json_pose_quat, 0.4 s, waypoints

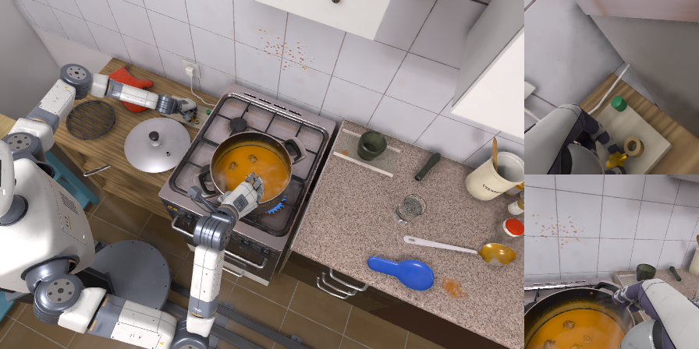R 584 -142 427, 13 57 -81, 97 10 23, 96, tips 15 -12 123, 21 106 124, 4 106 125, -13 107 122, -28 104 102. L 616 442 25, 0 0 -100, -89 -45 0, 4, tips 14 -34 124, 17 -61 126, 6 -44 67, -9 -40 59, -21 -39 53. Base. Camera 427 -516 1326, 24 38 -89, 89 -46 5
{"right": {"position": [0.584, -0.142, 0.427], "rotation": [0.137, -0.612, -0.730, -0.273], "gripper": 0.096, "thumb": [0.015, -0.012, 0.123], "index": [0.021, 0.106, 0.124], "middle": [0.004, 0.106, 0.125], "ring": [-0.013, 0.107, 0.122], "little": [-0.028, 0.104, 0.102]}, "left": {"position": [0.616, 0.442, 0.025], "rotation": [0.000, -0.852, 0.523, 0.001], "gripper": 0.004, "thumb": [0.014, -0.034, 0.124], "index": [0.017, -0.061, 0.126], "middle": [0.006, -0.044, 0.067], "ring": [-0.009, -0.040, 0.059], "little": [-0.021, -0.039, 0.053]}, "base": [0.000, 0.000, 0.000]}

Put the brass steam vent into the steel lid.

{"right": {"position": [0.585, -0.142, 0.427]}, "left": {"position": [0.625, 0.452, 0.042], "rotation": [0.000, -0.799, 0.602, 0.003], "gripper": 0.000, "thumb": [0.019, -0.055, 0.116], "index": [0.019, -0.040, 0.118], "middle": [0.006, -0.044, 0.063], "ring": [-0.010, -0.042, 0.056], "little": [-0.021, -0.041, 0.052]}}
